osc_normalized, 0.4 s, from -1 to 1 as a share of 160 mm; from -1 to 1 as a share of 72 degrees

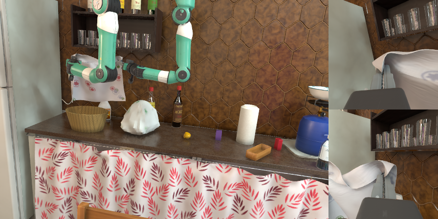R 350 23 499, 96 22 15, 24 -97 -8, 2. L 439 280 501, 98 -17 13, -15 -98 -10, 2. Base. Camera -1150 503 602, 85 -47 -25, -47 -88 7

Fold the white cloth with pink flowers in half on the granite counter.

[-0.033, -0.364, 0.046, -0.029, -0.027, 0.052, 0.98, -0.202, -0.195, 0.056, -0.040, -0.028, 0.101, 0.99, 0.000, 0.000, 0.000]
